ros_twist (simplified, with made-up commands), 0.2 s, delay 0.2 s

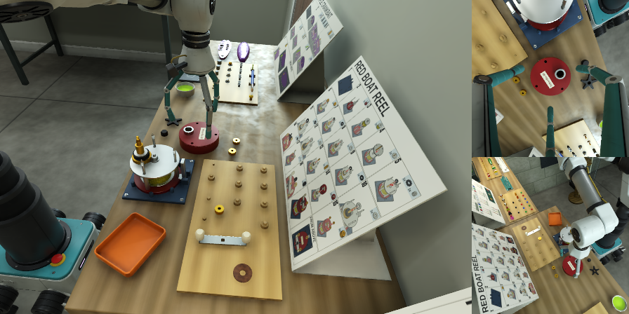R 539 152 78, 0 -1 -100, -51 86 -1, 125, tips 0 -69 200, 60 34 200, -59 34 200. Base. Camera 662 -470 530, -2 73 -68, 99 8 6

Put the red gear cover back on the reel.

twist: {linear: {x: 0.002, y: 0.001, z: -0.054}, angular: {x: 0.02, y: -0.03, z: 0.05}}
gripper: {position: 0.125}
thumb: {thumb_x: 0.000, thumb_y: 0.000, thumb_z: 0.000}
index: {index_x: 0.000, index_y: 0.000, index_z: 0.000}
middle: {middle_x: 0.000, middle_y: 0.000, middle_z: 0.000}
cmd_vel: {linear: {x: 0.000, y: 0.000}, angular: {z: 0.00}}
